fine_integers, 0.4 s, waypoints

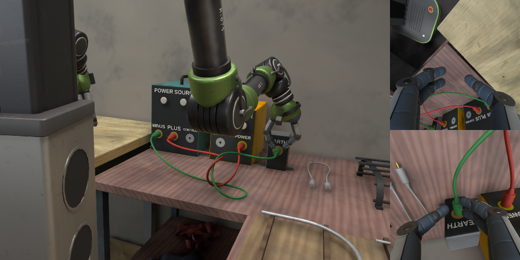R 540 -497 956, 25 1 -97, 34 94 10, 20, tips 0 -19 143, 12 16 146, -12 19 146. L 455 84 1023, 9 -19 -98, 92 39 1, 33, tips 0 26 145, 12 -24 147, -12 -24 147. Base. Camera -425 -261 1219, 97 4 -23, 5 -100 4
53988,-49673,95616,5124,28440,772,1951,0,-1917,14306,1151,1598,14620,-1152,1890,14601,45491,8353,102346,16426,24636,-1628,3271,0,2577,14550,1152,-2403,14653,-1151,-2404,14653,0,0,0

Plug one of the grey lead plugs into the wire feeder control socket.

52505,-51968,96674,12108,26070,462,2590,0,-2217,14506,1151,2034,14620,-1151,2066,14599,45503,8335,102342,16423,24633,-1639,3284,0,2596,14479,1152,-2483,14632,-1152,-2483,14632,21,-9,2
